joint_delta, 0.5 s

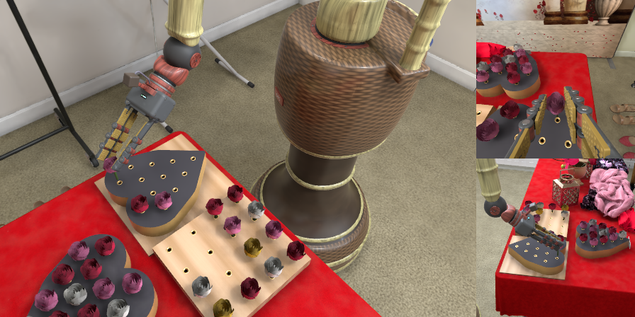R joints -6 25 43 101 150 47 7, 666 167 132, 71 44 -55, 53 -85 0, 30. Torso joints 248. Camera 561 750 747, -19 -62 -76, -96 29 0

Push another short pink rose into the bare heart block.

R500507501495502495499496
